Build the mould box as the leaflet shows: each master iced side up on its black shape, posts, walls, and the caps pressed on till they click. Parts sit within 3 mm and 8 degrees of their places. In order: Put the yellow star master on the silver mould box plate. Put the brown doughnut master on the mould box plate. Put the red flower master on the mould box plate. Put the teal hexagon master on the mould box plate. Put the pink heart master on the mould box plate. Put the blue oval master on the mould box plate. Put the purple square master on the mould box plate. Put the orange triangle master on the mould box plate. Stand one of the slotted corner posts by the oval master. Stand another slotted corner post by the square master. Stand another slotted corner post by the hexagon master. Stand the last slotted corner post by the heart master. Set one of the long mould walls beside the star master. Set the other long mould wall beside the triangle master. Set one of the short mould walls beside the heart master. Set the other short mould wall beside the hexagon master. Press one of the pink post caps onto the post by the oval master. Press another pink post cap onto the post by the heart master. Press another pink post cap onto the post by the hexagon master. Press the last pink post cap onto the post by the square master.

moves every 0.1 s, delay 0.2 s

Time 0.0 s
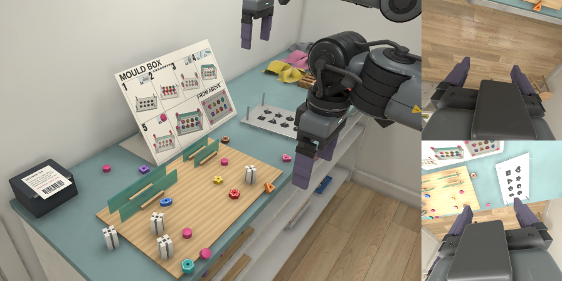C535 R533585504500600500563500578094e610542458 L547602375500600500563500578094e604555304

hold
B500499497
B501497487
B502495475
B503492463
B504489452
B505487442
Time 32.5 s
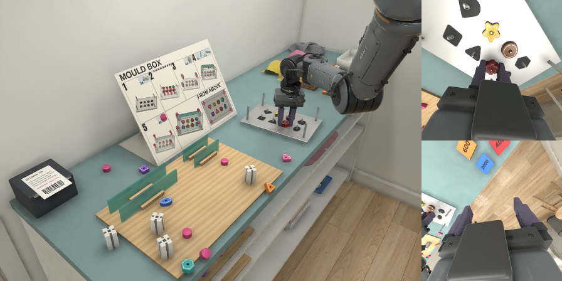C535 R649619553500600500598500521094e680575469 L566661512500600500600500498028e583587428

hold
hold
hold
L498495498
L496489495500500501507
L491479485500499501500
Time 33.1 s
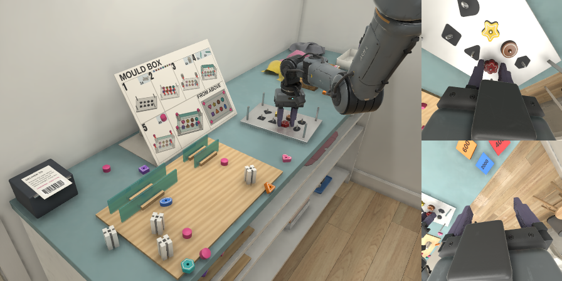C535 R649619553500600500598500521094e680575469 L567661512500600500600500498035e582588428

L486471474500498500500
L479475461499497499500
L475484452499496499500
L473493447500496500500e479509454
L472498445500496500500
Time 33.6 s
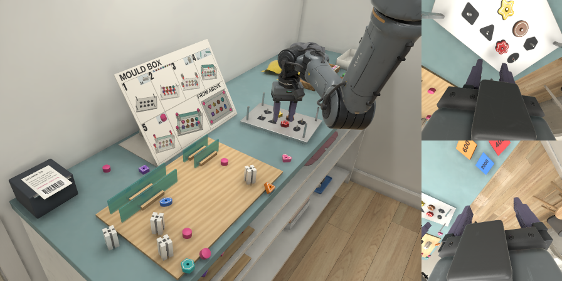C535 R649619553500600500598500521094e680575469 L559649498500600500600500502042e571594410

L471500446499496500500
L471501446499496500500
L471501447500495500500
L472501447500495500500
L471500447499496500500
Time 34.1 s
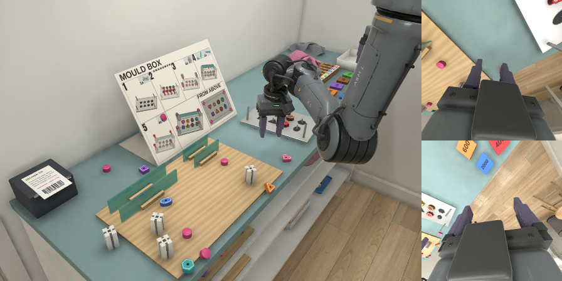C535 R649619553500600500598500521094e680575469 L543648468500600500600500510042e568596385

L471500447499496500500
L471500447499496500500
L472501446499496500500e519497482
L472501447500496501500e519498489
L472500448500496501500e520499496
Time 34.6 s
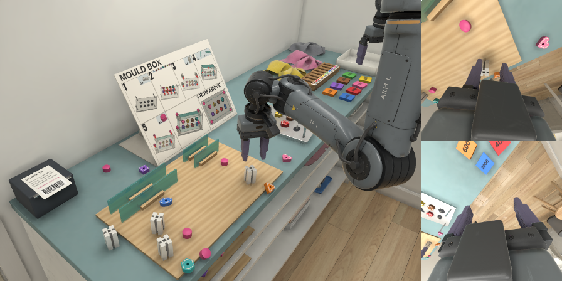C535 R649619553500600500598500521094e680575469 L527648439501600500598499518042e578594370

L472500447499495500500e517500502
L471501447499495500500e512501507
L471501447499496500500e506502511
L472501448500496500500e499502513
L471500448500496501500
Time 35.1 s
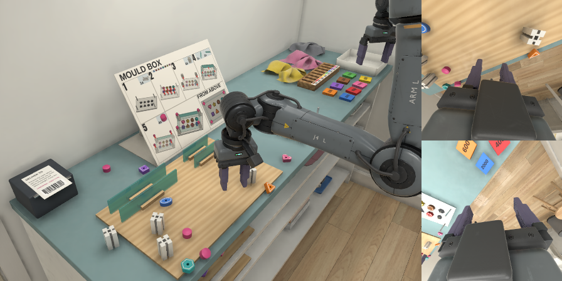C535 R649619553500600500598500521094e680576469 L511648409500600500597500526042e586594372

L471501448499496501500
L472501448499497500500
L472500449500497500500
L475500455
L479501464
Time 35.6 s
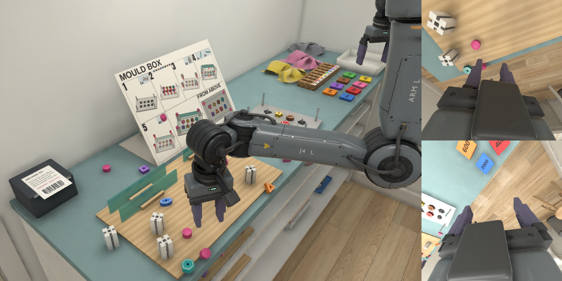C535 R649619553500600500598500521094e680575469 L497648382500600500595500532042e581596378

L487501478
L493500490
L498500496
hold
hold
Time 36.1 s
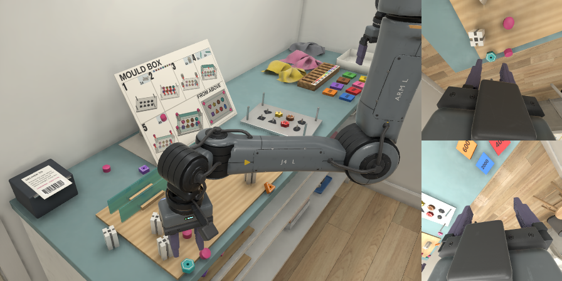C535 R649619553500600500598500521094e680575469 L487648365500600501594500534042e571596380

hold
L499503499500502500500
L499507498500505500500
L499515499500504500500
L500522500
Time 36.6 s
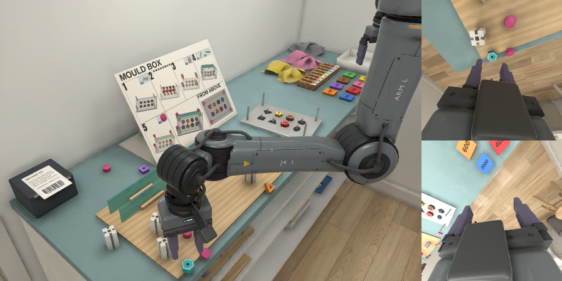C535 R649619553500600500598500521094e680575469 L487649365500600500595500530042e571596382

L500526501
L500525500
L500517500
L500509500499500500460
L500504500499500500460
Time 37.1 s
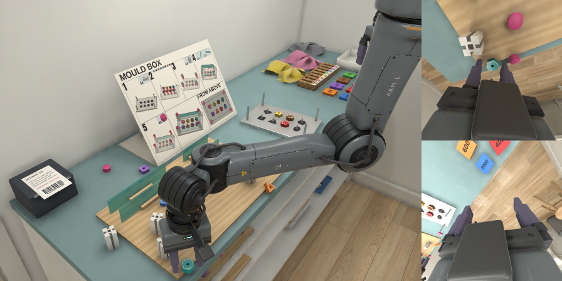C535 R649619553500600500598500521094e680575469 L487661365500600501596500529042e569596391

L500501500500500500460
hold
L500499500500500500463
hold
hold
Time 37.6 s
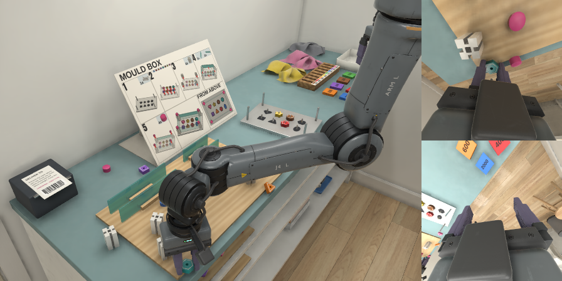C535 R649619553500600500598500521094e680575469 L487662365500600500596500529027e569596391

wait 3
Le505501499
hold
L501499499e506501499
L500495501
L502487503
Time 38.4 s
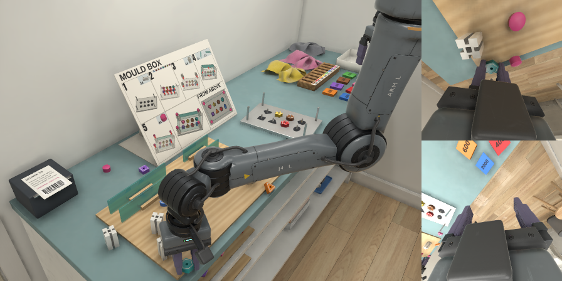C535 R649619553500600500598500521094e680575469 L487662365500600500596500529027e571596390

L506474510500499500500
L512467519500497500500
L521474533500495500500
L529484546501493500500
L534493553501492499500
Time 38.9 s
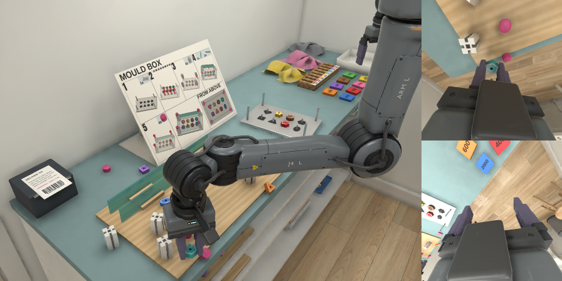C535 R649619553500600500598500521094e680575469 L489652369500600499595501531027e576596385

L534498554501492499500
L534500554501492500500
L534501555501492500500
L534501555500492499500
L533500555500492499500
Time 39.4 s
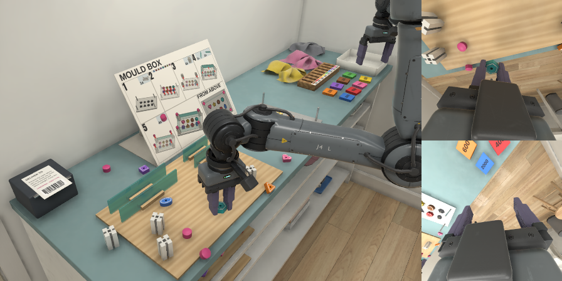C535 R649619553500600500598500521094e680575469 L509647400499600500589501546027e593594374

L533500555501492500500
L534500556501492500500
L535500555501492499500
L534500554501492499500
L534500555501491500500
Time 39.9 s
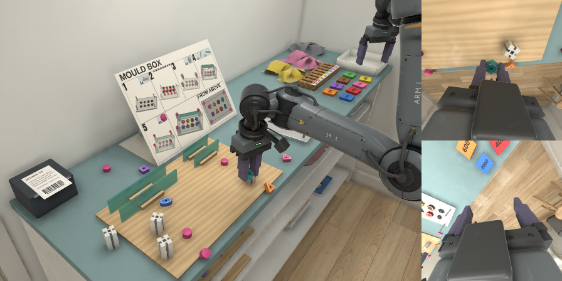C535 R649619553500600500598500521094e680575469 L526647427499600499582501558027e586593365

L534500556500492500500
L533500555500492499500
L533500555501492499500
L533500555501492500500
L533500555500492500500
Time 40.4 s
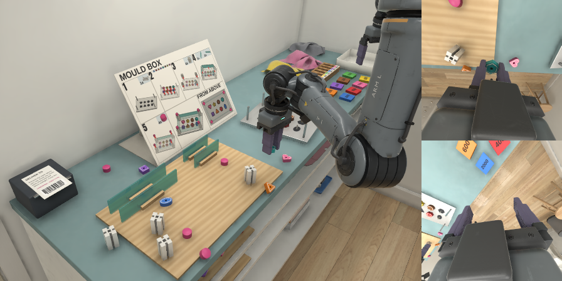C535 R649619553500600500598500521094e680575469 L547648460500600500570500571027e569595380

L533499555500492500500
L534499556501492500500
L534500555501492500500
L533500554500492500500
L532500553500494500500
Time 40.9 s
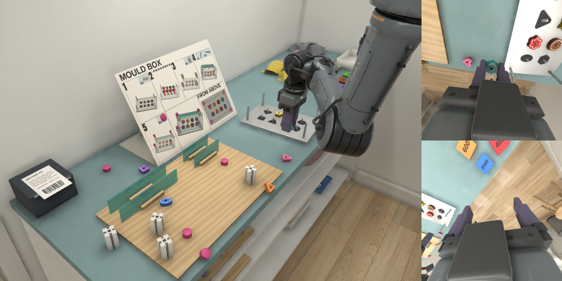C535 R649619553500600500598500521094e680575469 L566648490500600500559500581027e571594408

L530502549501497500500
L523511537
L515518524501499500500
L507517511
L502512503
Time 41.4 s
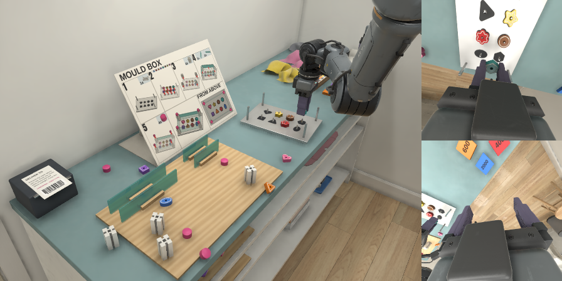C535 R649618553500600500598500521094e680575469 L582651515500600499552501585027e586586431

L499507499
L499504499
hold
hold
L500500500
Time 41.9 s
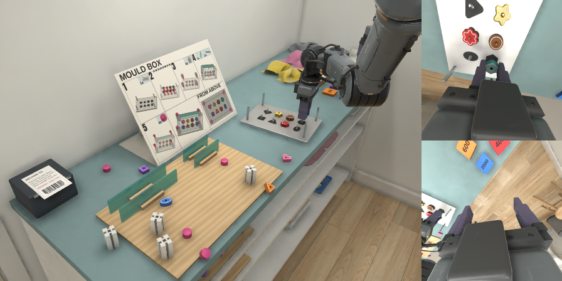C535 R649619553500600500598500521094e680575469 L583656517500600500552500586027e588585432

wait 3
L500501500500501500500
L500502500
L500504499500501500500
L500505500
L500505500
L500505500
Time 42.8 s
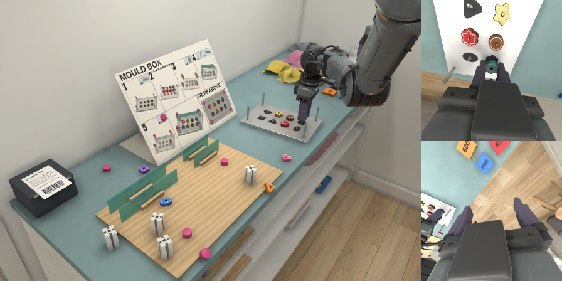C535 R649619553500600500598500521094e680575469 L583657516500600500553500585027e588585432

L500506500
L500506500
L500505500
L500505500
L500504500
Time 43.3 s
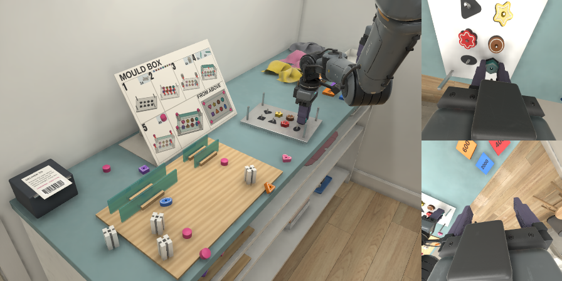C535 R649619553500600500598500521094e680575469 L583660516500600500553500585027e589584432

hold
hold
L500500500500500500515
L500500500500500500507
hold
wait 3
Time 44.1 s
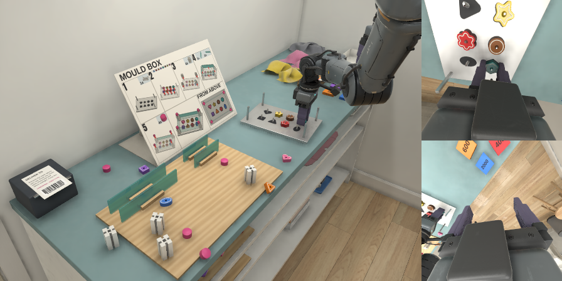C535 R649619553500600500598500521094e680575469 L583661516500600500553500585034e589584433

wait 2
L500495500
L500488500500500500508
L498476497
L495467492500501500500
L489469479500503500500
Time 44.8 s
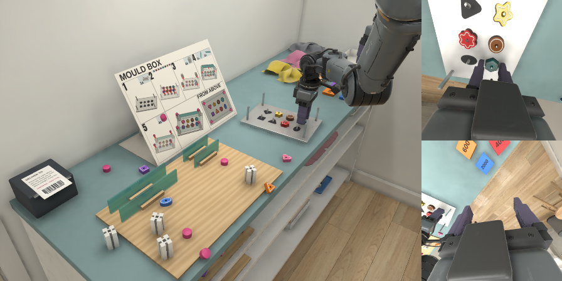C535 R649619553500600500598500521094e680575469 L583657516500600500553500585034e587585431

L484476465499505500500
L480488452499507500500
L476497446499508499500
L474501443499508499500e479512442
L473501443499508500500
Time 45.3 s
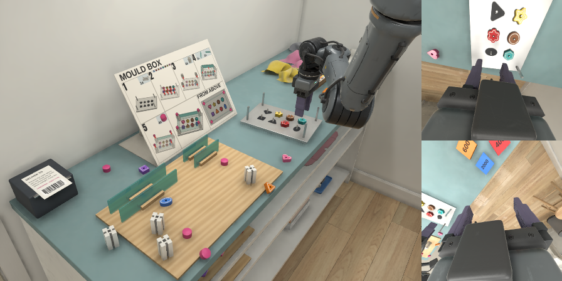C535 R649618553500600500598500521094e680575469 L575645499500600501560500580042e571594411

L474501443499506500500
L476501448500504500500
L481502459
L487504471499501501500
L493507486
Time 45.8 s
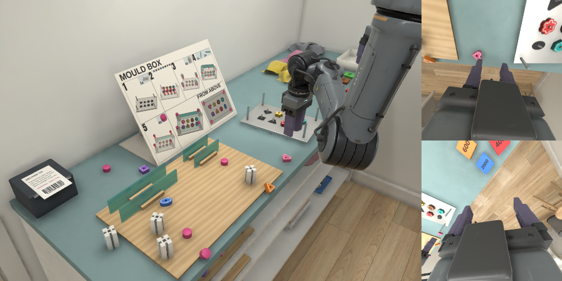C535 R649619553500600500598500521094e680575469 L561645470501600501569499572042e567596382

L497508495
L500506499
L500503500500500500500
hold
hold
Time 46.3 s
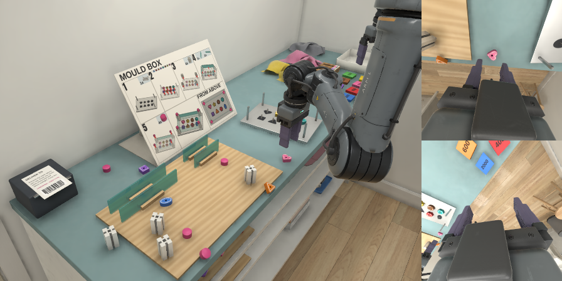C535 R649619553500600500598500521094e680575469 L559648464500600500570500572042e569595379

L500503500
L500507500
L500516500
L500525500
L501530500
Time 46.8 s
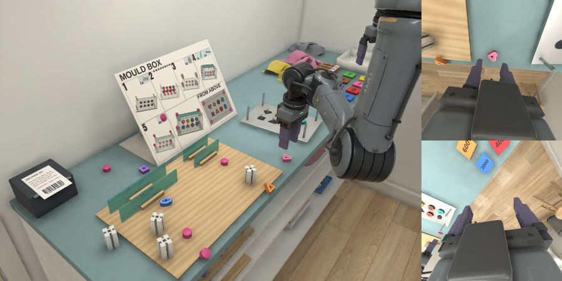C535 R649619553500600500598500521094e680575469 L559650464500600500570500572042e572596379

L500529500
L500519500
L500509500500500500460
L499504500500500500460
L500501500500500500460
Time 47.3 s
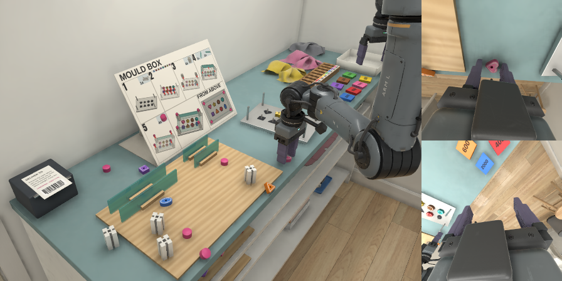C535 R649619553500600500598500521094e680575469 L559664464500600500570500572042e583596382

hold
hold
L500500500500500500466
hold
hold
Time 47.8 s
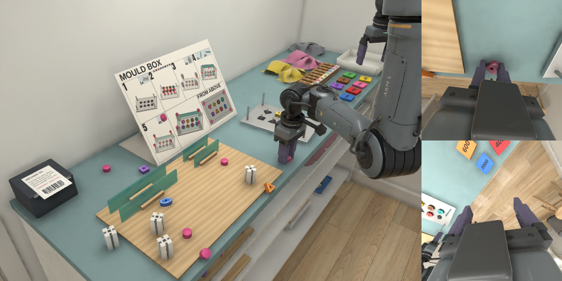C535 R649619553500600500598500521094e680575469 L559664464500600500570500572028e584596382

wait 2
L499495503
L499488507
L498479519500498500500
L497474532500497500500
L496479547500496500500
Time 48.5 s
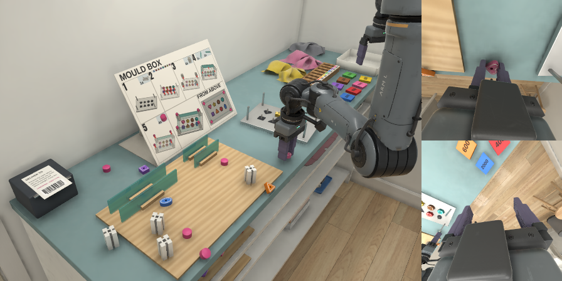C535 R649619553500600500598500521094e680575469 L558659468500600500569500573028e578596385

L496489557500494500500
L497496562500494500500
L496499562500494500500
L495500562501494500500
L495500562501494500500
